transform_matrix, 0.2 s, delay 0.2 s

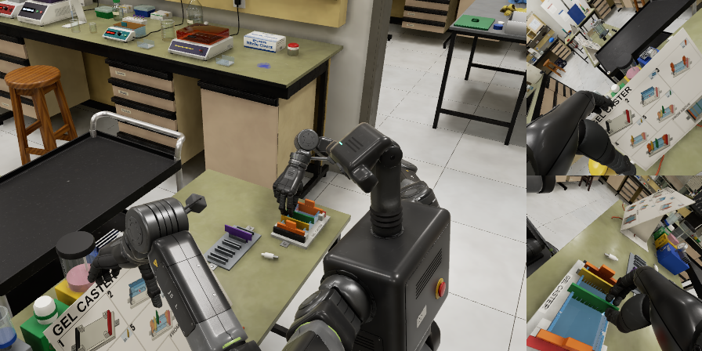R 454 -248 55, -3 7 -100, -7 99 7, 8, tips 14 35 124, 23 57 125, 6 59 126, -10 42 57, -22 41 52. L 339 437 334, 0 0 -100, -100 0 0, 96, tips 15 12 123, 21 -106 124, 4 -106 125, -13 -107 122, -28 -104 102. Base. Camera -233 829 975, 50 -68 -53, -80 -60 1
right matrix: -0.997 -0.069 -0.032 0.454 -0.071 0.995 0.070 -0.248 0.027 0.072 -0.997 0.055; gripper: 0.008; thumb: 0.014 0.035 0.124; index: 0.023 0.057 0.125; middle: 0.006 0.059 0.126; ring: -0.010 0.042 0.057; little: -0.022 0.041 0.052
left matrix: 0.002 -1.000 0.001 0.339 -1.000 -0.002 -0.002 0.437 0.002 -0.001 -1.000 0.334; gripper: 0.096; thumb: 0.015 0.012 0.123; index: 0.021 -0.106 0.124; middle: 0.004 -0.106 0.125; ring: -0.013 -0.107 0.122; little: -0.028 -0.104 0.102
base: 0.000 0.000 0.000

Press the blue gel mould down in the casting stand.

right matrix: -0.997 -0.070 -0.033 0.455 -0.072 0.995 0.072 -0.248 0.028 0.074 -0.997 0.060; gripper: 0.018; thumb: 0.015 0.027 0.124; index: 0.024 0.061 0.126; middle: 0.006 0.061 0.126; ring: -0.010 0.041 0.062; little: -0.021 0.039 0.058
left matrix: 0.002 -1.000 0.001 0.339 -1.000 -0.002 -0.001 0.437 0.001 -0.001 -1.000 0.334
